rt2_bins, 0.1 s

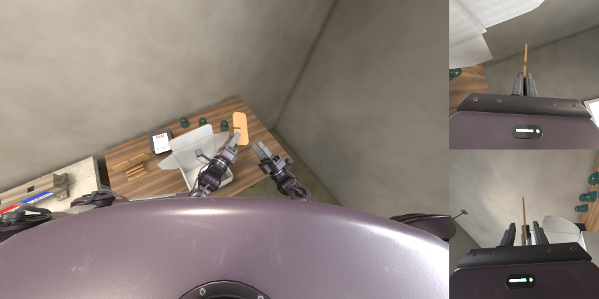R 423 -136 225, 70 60 39, 25 31 -92, 36. L 449 -48 261, 87 -49 7, -25 -31 92, 4. Base. Head 0 62. Camera 117 -1 770, 47 0 -88, 0 -100 0

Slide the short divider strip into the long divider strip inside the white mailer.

0 130 136 131 128 128 128 171 128 128 128 128 128 128 255 128 128 128 128 128
